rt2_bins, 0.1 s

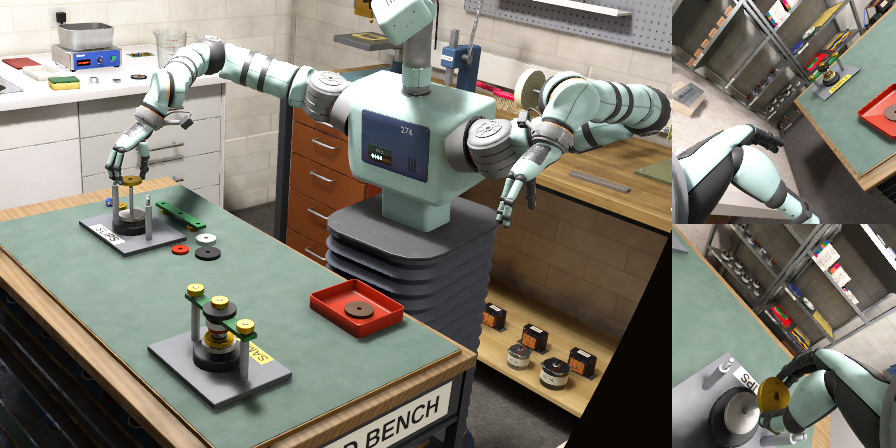R 564 -346 143, 1 0 -100, 99 -13 1, 40, tips 13 12 105, 20 65 105, 5 65 105. L 397 459 282, 0 0 -100, -100 0 0, 81, tips 13 10 103, 18 -89 104, 3 -90 105. Camera 1547 996 767, -72 -57 -40, -64 76 7

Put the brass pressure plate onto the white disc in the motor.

0 128 128 125 128 128 128 173 128 128 128 128 128 128 128 128 128 128 128 128 128 128 128 0 128 128 128 128 128 128 128 128 128
